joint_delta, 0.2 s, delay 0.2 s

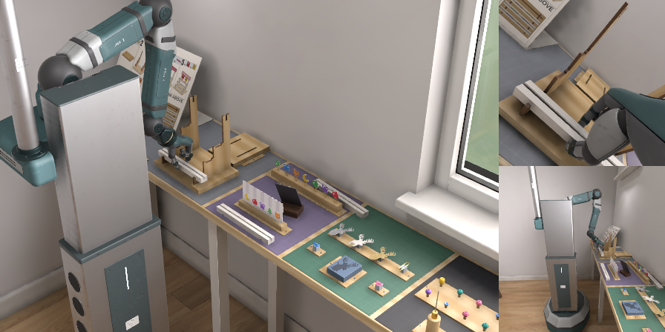R joints 88 67 127 -53 2, 89 -400 875, 2 -4 -100, 1 -100 4, 12, tips 16 28 123, 16 64 125, 6 45 63. Torso joints 850. Base. Camera -1671 875 2245, 63 -56 -54, -67 -74 -1

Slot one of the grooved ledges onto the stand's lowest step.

R500501499500500511t499493500i500509500m500499505
